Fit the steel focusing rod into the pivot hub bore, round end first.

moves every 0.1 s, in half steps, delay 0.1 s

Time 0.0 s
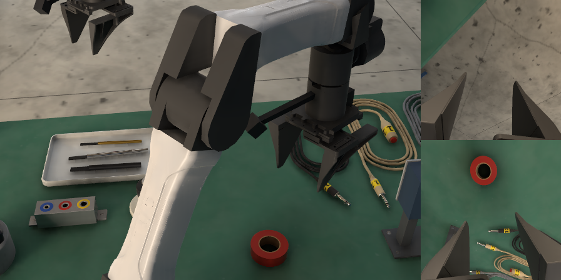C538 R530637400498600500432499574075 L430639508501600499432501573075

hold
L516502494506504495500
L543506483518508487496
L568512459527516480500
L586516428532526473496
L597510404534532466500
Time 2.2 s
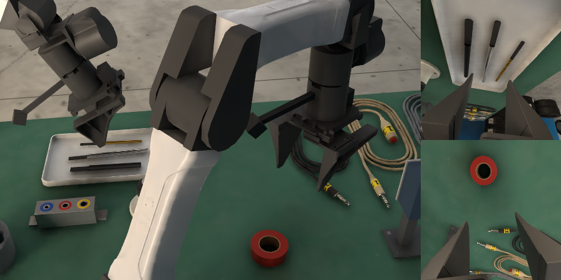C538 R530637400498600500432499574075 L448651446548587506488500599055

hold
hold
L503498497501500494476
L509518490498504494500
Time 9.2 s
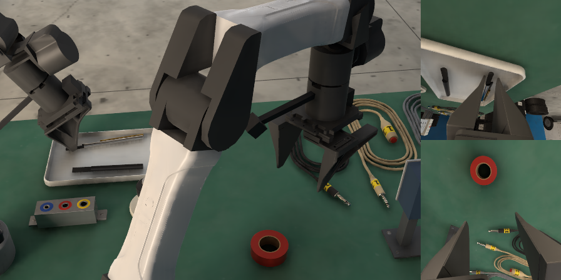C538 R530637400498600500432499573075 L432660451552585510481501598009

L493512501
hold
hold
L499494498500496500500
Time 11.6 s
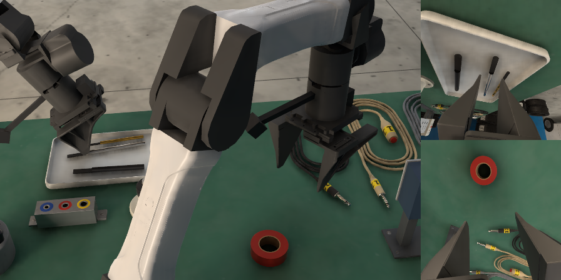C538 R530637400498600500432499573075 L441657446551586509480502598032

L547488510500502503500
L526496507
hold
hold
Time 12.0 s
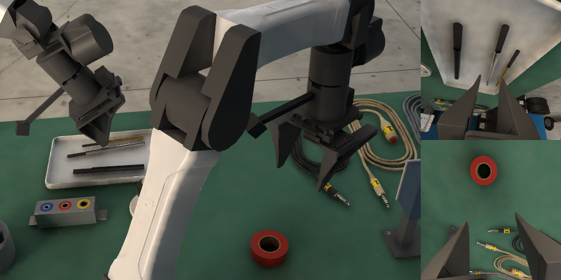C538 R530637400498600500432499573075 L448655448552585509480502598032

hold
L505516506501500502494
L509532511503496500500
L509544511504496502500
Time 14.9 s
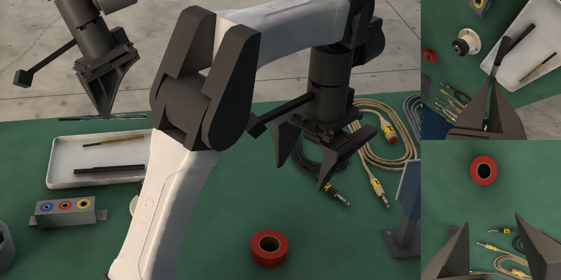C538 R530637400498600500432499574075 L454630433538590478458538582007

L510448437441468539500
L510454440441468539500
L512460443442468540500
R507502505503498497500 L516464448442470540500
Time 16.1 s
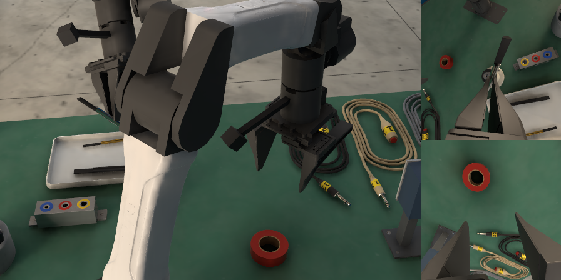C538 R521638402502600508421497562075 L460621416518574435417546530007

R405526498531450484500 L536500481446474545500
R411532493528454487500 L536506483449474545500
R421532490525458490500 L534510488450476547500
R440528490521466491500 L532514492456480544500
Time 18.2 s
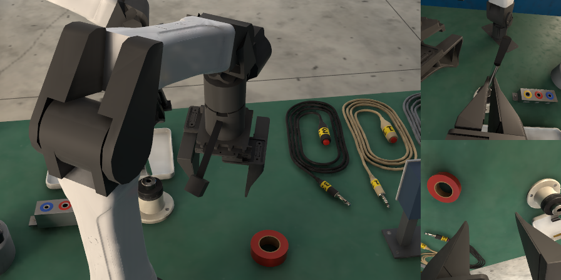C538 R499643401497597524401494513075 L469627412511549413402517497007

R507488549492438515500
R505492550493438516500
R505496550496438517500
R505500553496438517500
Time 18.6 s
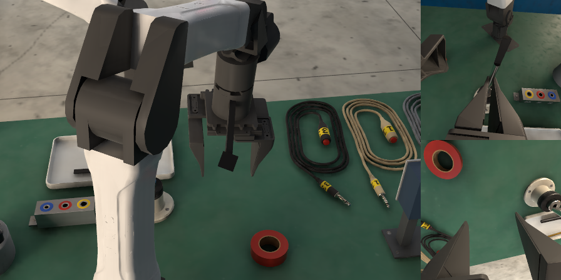C538 R502641409488597519401490490075 L469629411511549413402519498007

R503504554497442518500
R502506553497446515500
R502508550499454514500
R499508540500464513500
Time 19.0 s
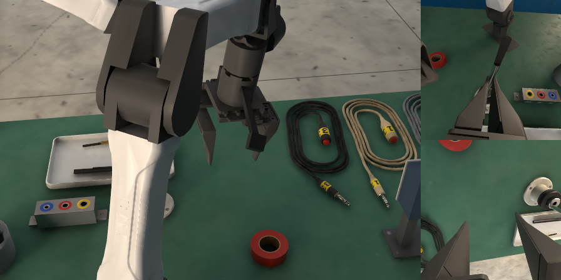C538 R504641418478597514408484465075 L469629411511549413402519498007

R499508530500472510500
hold
hold
R494502508
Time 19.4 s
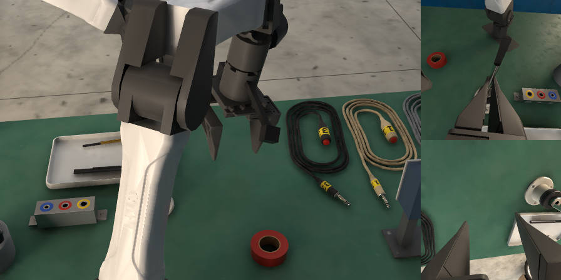C538 R505642422474596511413482455075 L469629411511549413402519498007

hold
hold
hold
L494484489489502496500
L494478487485502492500
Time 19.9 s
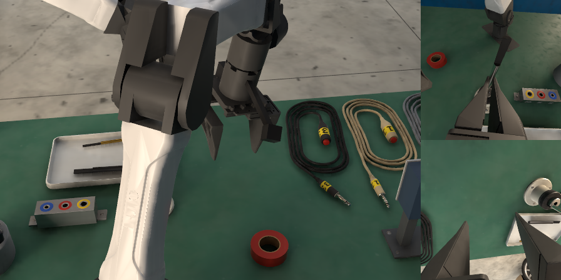C538 R505642422473596511413481454075 L469629411511549413402519498007

L495482488
L497488490488502495500
L498508494494502499500
L497528497501500504500
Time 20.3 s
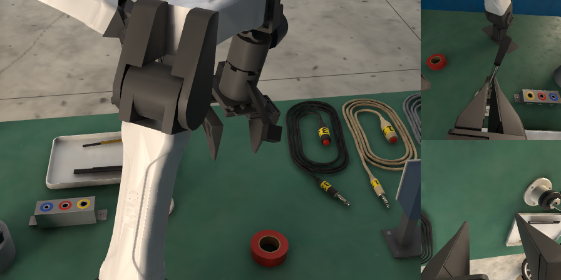C538 R505642422473596511413481454075 L469629411512546412402520497007

L493536501506500508500
L487540503512498508500
L485542504
L483542504513498510500
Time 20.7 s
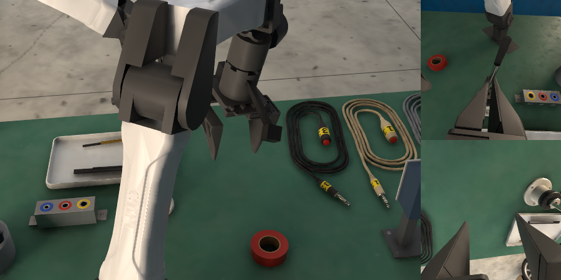C538 R505642422473596511413481454075 L469629411512546412402521497007

L480542504514498514500
L477544504515498521500
L484550506516498531500
L494558505518496540500
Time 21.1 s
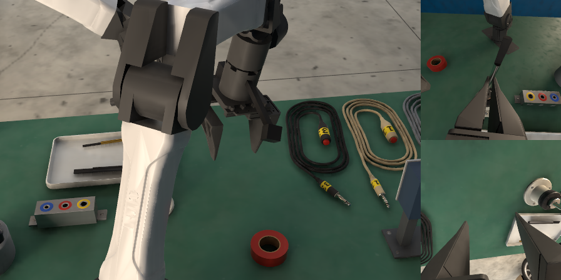C538 R505642422473596511413481454075 L468630411512545411402521497007

L505560506517496543500
L515556506517496543500
L519552505517498536500
L519548505515498527500
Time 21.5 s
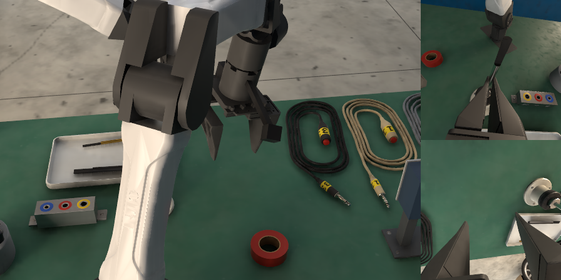C538 R505642422473596511413481454075 L469631411508547412401510497007

L515542506
hold
hold
hold
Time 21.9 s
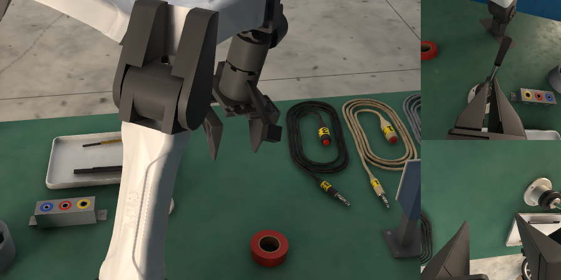C538 R505642422473596511413481454075 L471635411504550413400503497007

L502508506502500499500
L498502507496500493500
L494504508
L491508508499500496500
L495524507505498506500
L501536507510498515500
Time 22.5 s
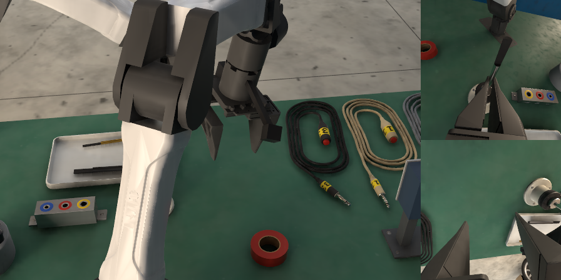C538 R505642422473596511413481454075 L470635411505549413400505498007

L505544506514498517500
L506548508516498516500
L502546509515498511500
L493548511515498506500
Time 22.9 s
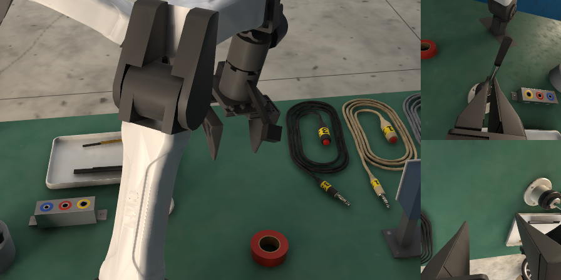C538 R505642422473596511413481454075 L471636411504550413400503498007

L489560515519500507500
L486576517522500511500
L484578516
L486578514525500511500
hold
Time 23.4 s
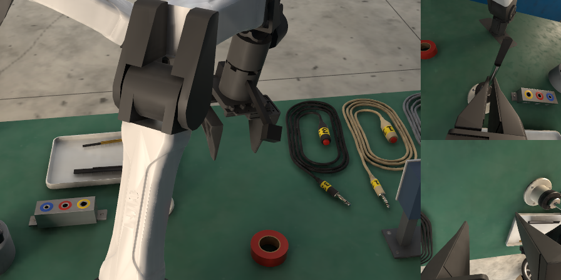C538 R505642422473596511413481454075 L471636411504549413400503497007

hold
L495540509512500505500
L501508504503500500525
L503500503500500500500
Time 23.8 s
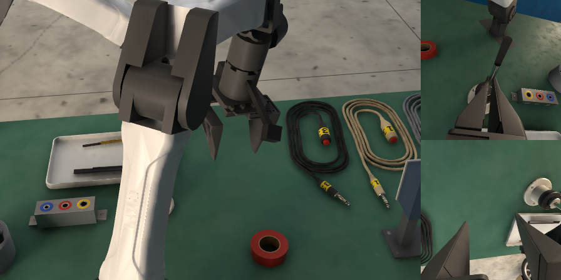C538 R505642422473596511413481454075 L471636411504549413400504497009

hold
L503494500496500498500
L503494503
L499488524497498500500
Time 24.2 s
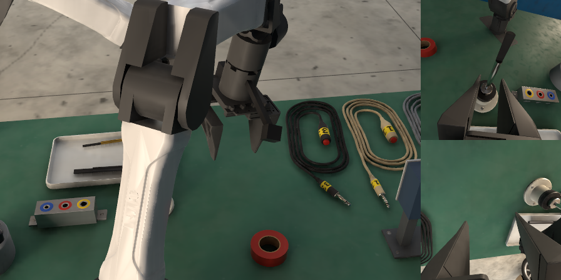C538 R505642422473596511413481454075 L470637411504550413400503497032

L497478549498496501518
L497458581499490498500
L500436604499482496520
L502422605499478493500
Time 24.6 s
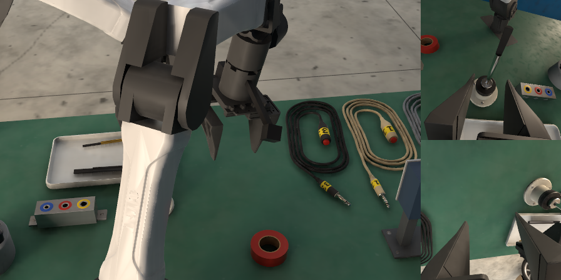C538 R505642422473596511413481454075 L470636415505550413400503496050

L497416593499478493500
L497414568501482492500
L497422547499486493500
hold
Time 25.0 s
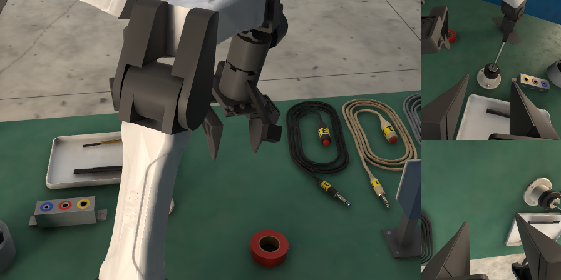C538 R505642422473596511413481454075 L471629430515550414401503484068

L499460514
hold
L500472503499498496500
hold
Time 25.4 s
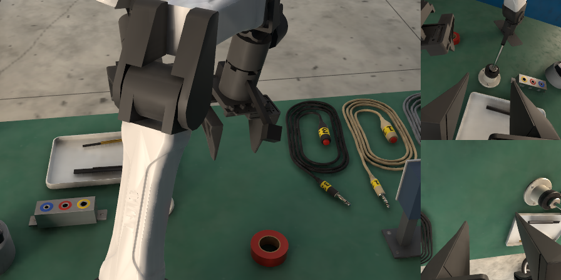C538 R505642422473596511414481454075 L470626432517550415402503482068

hold
hold
hold
hold
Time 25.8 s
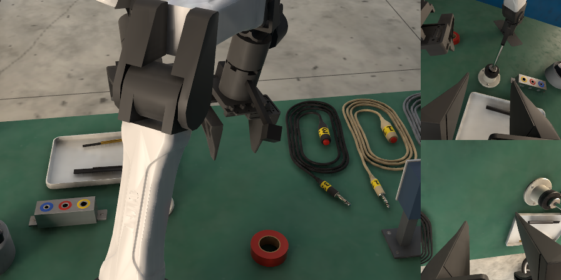C538 R505642422473596511414481454075 L470626432517550415402502482068

hold
hold
hold
hold
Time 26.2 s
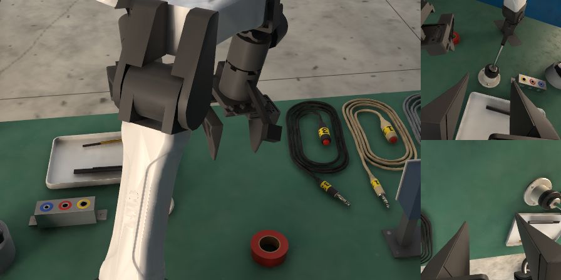C538 R505642422473596511414481454075 L470626432517550415402502482068

done
